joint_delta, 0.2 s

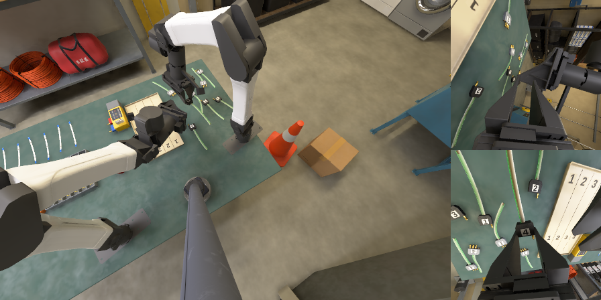R joints 13 5 105 65 79 5, 314 -202 100, 4 21 -98, -16 97 20, 31. L joints 69 9 129 -25 101 -94, 306 -124 138, 50 -78 -38, 8 -39 92, 27. Camera -118 -37 619, 27 -24 -93, -66 -75 0

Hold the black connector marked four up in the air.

R488569397540423432490 L500520485496500500500
